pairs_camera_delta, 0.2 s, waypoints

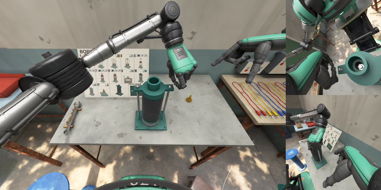R 288 -82 364, -45 79 41, -57 -61 55, 70, tips 15 -12 123, 16 101 125, 7 44 74, -10 41 66, -21 39 60. L 126 -39 417, 16 63 76, -34 -69 64, 5, tips 17 -32 107, 18 -60 108, 6 -45 62, -10 -43 56, -22 -42 51. Base. Head 0 45. Camera 555, 0 -68 -74

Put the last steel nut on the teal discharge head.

R: position x=+0 y=+0 z=+0 grip=-1 thumb thumb_x=+0 thumb_y=+0 thumb_z=+0 index index_x=+0 index_y=+4 index_z=-2 middle middle_x=+0 middle_y=+0 middle_z=+0 ring ring_x=+0 ring_y=+0 ring_z=+0 little little_x=+0 little_y=+0 little_z=+0 | L: position x=-3 y=+0 z=+1 grip=-5 thumb thumb_x=+0 thumb_y=-5 thumb_z=-3 index index_x=+1 index_y=+8 index_z=-5 middle middle_x=+0 middle_y=+0 middle_z=+0 ring ring_x=+0 ring_y=+1 ring_z=+0 little little_x=+0 little_y=+0 little_z=+0 | base forward=+0 left=+0 turn_left=+0.0 | head pan=-0.1 tilt=-0.1
